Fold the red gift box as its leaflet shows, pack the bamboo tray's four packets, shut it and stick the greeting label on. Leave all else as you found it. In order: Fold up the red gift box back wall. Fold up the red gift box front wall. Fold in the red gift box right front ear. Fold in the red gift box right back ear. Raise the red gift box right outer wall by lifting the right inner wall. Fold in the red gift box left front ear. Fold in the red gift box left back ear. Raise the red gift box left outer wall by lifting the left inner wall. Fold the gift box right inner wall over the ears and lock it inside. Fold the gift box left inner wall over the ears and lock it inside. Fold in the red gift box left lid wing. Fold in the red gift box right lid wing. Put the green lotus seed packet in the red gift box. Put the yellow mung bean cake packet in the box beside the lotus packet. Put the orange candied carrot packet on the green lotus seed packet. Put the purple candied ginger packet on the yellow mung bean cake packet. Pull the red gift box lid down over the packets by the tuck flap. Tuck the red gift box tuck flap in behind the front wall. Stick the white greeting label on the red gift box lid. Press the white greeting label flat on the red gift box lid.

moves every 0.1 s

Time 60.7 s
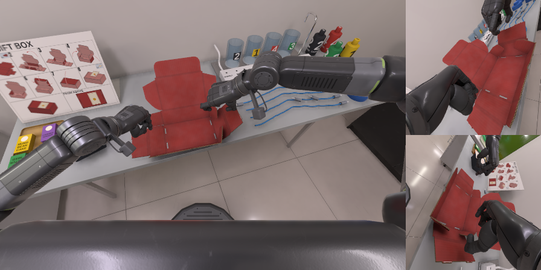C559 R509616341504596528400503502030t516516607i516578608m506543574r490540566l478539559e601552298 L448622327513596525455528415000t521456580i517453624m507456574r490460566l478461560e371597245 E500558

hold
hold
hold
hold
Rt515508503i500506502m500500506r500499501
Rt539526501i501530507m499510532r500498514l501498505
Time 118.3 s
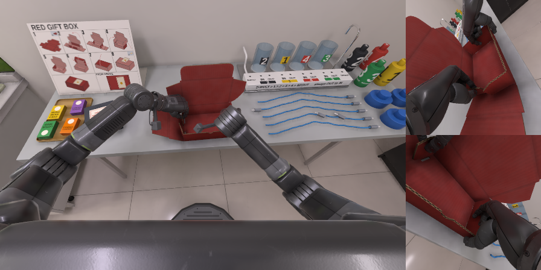C559 R524643341531595503493499600036t515512624i516581626m506544574r490541567l478539559e568624269 L473641353503598521407511465000t512455623i516445626m506455563r490457556l478458551e396604282 E500558

R507505501
Ri498503499r501500500
Rr501500499
Ri497502499
Ri497501500
R506503501499501500500t500503500i498498501
R505502502499500502500t501518498i500483499m500500498r499500498l500500499
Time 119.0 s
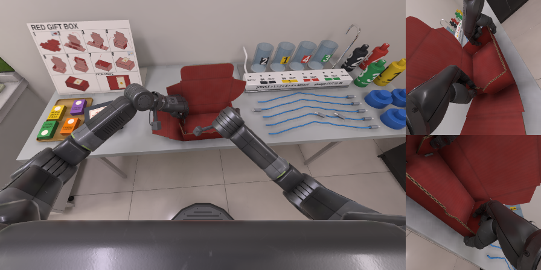C559 R524644341535594504491499600035t515513624i516582625m506544574r491541567l479539559e569624270 L473641353503598521407511465000t512455623i516445626m506455563r490457556l478458551e396604282 E500558

R504502502499499505500t502532493i502469494m500500497r499500497l501500497
R504501501498500507500t503538490i503463490m500500497
R502500501498501508500t502527493i501481494m500500497r500500497
R499500501498500508500t502519495i500494499m500500497r500500497l501501498
R498501501499500506500t501508499i498507505m500500497l501500498
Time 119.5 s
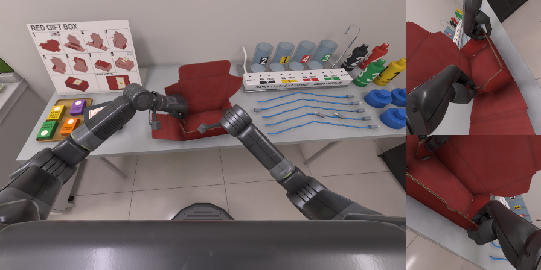C559 R524643341525597503490499600000t514534622i518548618m506544570r490541564l479539556e570624268 L472641354503598521407510465000t512455623i516445626m506455563r490457556l478458551e395604282 E500558

R498502501t501504500i498510505m500500497r500500497l500500498
R499503501t502501500i498512504m500500497l500500498 L499508499
R499504501t502499500i498511503m500500497r500500497l500500498 L499505499
R499505501t502498501i499510503l500501498 L500502500
Rt502498500i499508502m501500500r500500498l500501500 L500501500
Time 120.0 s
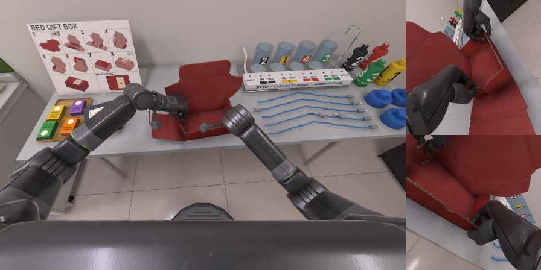C559 R524643341522597503491499600007t514530623i516560623m506544565r490542560l479540553e571624267 L472641353502598520407510465000t512455623i516445626m506455563r490457556l478458551e396604282 E500558

Rt501498500m500500502 L500500500
Rt501499500i499504501m500500504r500500501l500500503 L500499500
Rt501501501i499502501m500500504r500499502l500499503
Rm500500504r499499503
Rt501502500r499500503l500499502
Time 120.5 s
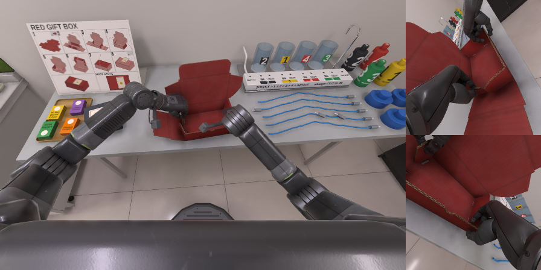C559 R524643341522597504491498600012t515528625i516565625m507544570r490540561l478540556e571624266 L472640353502598520407509465000t513456623i516445626m506455563r490457556l478458551e396603282 E500558

Rm500500502r499500503
Rm500500502l501500502
R500504500498499500500r500500502
R501502501498498501500t501500500m500500502r500500502
R502501502498496502500t500499500i499501500m500500502r500500502l500500501
R502500502498495504500t500498500i499502500r500500502l500500502
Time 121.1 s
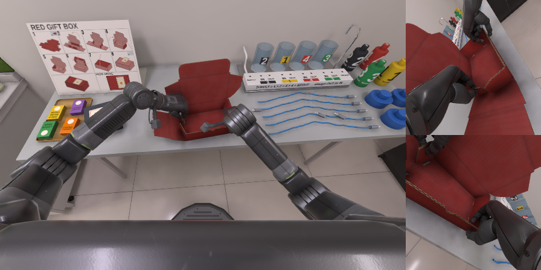C559 R524643342520598504488499599012t515528624i515565625m507543573r490540564l479539559e572624266 L473640353502598520407509465000t513456623i517446626m506455563r490457556l478458551e396603282 E500558

R503500501497495506500r500500502e511497500
R503500500497495506500r500500502l500500501
R503501500498496506500i500502500r499501503
R502504499
R502506499i500502500
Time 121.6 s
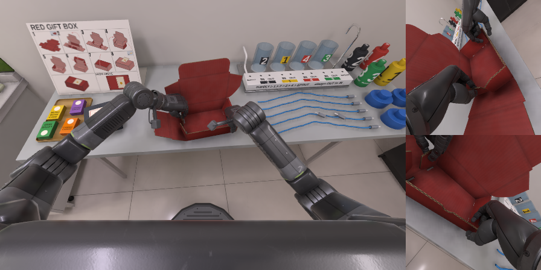C559 R524642342512599504482499598014t515526624i515567625m507544574r490540566l479539560e576623265 L472640353502598520407509465000t513456623i517446626m506455563r490457556l478458551e396603282 E500558

R501508499
R501509499i499502501 Lt511466481i508535479
R501509500500499501500
R501510500501499501500i499502501
R501510500502499501500
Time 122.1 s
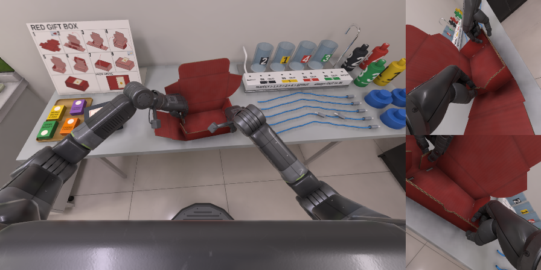C559 R524643343511599508482494598014t515526624i515568626m507543574r490540566l479539560e576624264 L473640354502598520407509465000t513456623i516446625m506455563r490457556l478458551e396603282 E500558

R501510500501500501500
Rr500501502
hold
hold
R501509500500500501500
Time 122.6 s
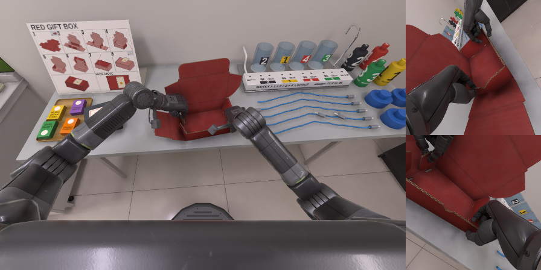C559 R524643343511599511482491598015t515526624i515568626m507543574r490540566l479539560e577624263 L473640354502598520407509465000t513456623i516446625m506455563r490457556l478458551e396603282 E500558

R501510500502500501500i499500499
R501510500504499502500
R501510500504499502500i500500499r500501503
hold
Rt500503499r500500503
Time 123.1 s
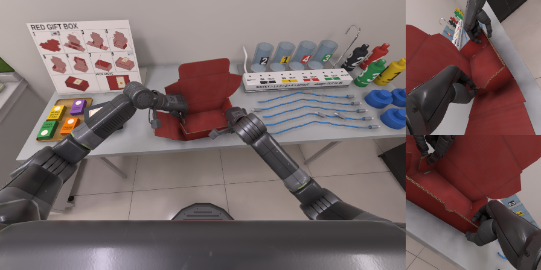C559 R524643344509598519481483597016t515524625i515567625m507544574r490541564l479539560e578625259 L473640354502598520407509465000t513456623i516446625m506455563r490457556l478458551e396603282 E500558

Rt501508498i501495499m500500499r500499501l500500499
Rt502515497i502489498m500500497r500500498l500500497
Rt502522494i502482495l501500497
Rt502524493i502484494m500500497r500500497
Rt502520494i501492497m500500497r500500497l501501498
